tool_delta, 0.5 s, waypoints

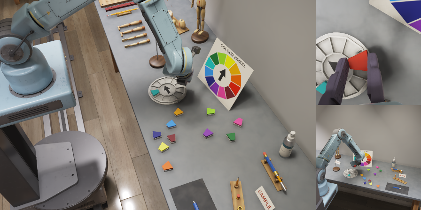R 52 856 877, 17 88 45, 93 0 -36, 29. Camera 1576, -5 75 66, 100 7 0

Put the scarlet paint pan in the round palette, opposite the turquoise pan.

R510484512522504462495
